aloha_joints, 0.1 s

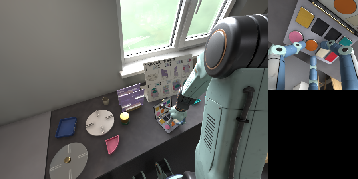R joints 34 15 133 14 24 34, 260 -194 32, -1 0 -100, 18 -98 0, 39, tips 0 -28 147, 23 13 147, -24 13 147. Torso joints 166. Base. Camera 54 176 669, 64 -29 -71, -41 -91 0
[0.586, 0.266, 2.318, 0.242, 0.417, 0.587, 0.27, 0.000, -0.028, 0.147, 0.023, 0.013, 0.147, -0.024, 0.013, 0.147, 0.166, 0.000, 0.000, 0.000]

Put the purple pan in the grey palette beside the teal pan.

[0.585, 0.243, 2.312, 0.223, 0.449, 0.578, 0.32, 0.000, -0.031, 0.147, 0.026, 0.015, 0.147, -0.027, 0.015, 0.147, 0.166, 0.000, 0.000, 0.000]
